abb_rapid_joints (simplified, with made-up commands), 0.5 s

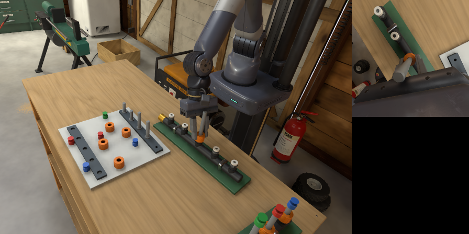R joints -17 40 98 31 36 95, 474 195 72, 7 34 -94, 98 -22 0, 29. Torso joints 520. Base. Camera 928 588 577, -53 -60 -60, -79 60 10
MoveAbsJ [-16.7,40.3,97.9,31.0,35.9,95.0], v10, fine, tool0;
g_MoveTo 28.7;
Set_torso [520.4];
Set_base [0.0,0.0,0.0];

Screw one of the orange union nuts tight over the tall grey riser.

MoveAbsJ [-18.2,38.6,101.5,30.3,29.0,109.2], v30, fine, tool0;
g_MoveTo 0.4;
Set_base [0.0,-0.1,0.0];
